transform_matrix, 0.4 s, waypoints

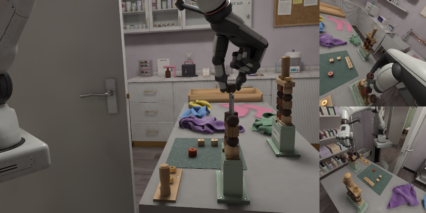R 564 -483 1087, 4 13 -99, 96 -29 0, 12, tips 21 42 176, 22 88 178, 10 64 89, -14 60 80, -31 59 72. Base. Camera -71 -904 1187, 65 74 -20, 74 -67 -5
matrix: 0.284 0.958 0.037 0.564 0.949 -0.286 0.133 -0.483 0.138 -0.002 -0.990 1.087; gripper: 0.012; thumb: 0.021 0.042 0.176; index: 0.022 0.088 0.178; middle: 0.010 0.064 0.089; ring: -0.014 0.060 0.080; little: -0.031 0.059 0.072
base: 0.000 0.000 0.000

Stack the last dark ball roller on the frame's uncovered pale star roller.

matrix: 0.284 0.958 0.037 0.564 0.949 -0.286 0.132 -0.483 0.138 -0.002 -0.990 1.057; gripper: 0.000; thumb: 0.022 0.057 0.172; index: 0.024 0.074 0.173; ring: -0.014 0.061 0.079; little: -0.030 0.059 0.073
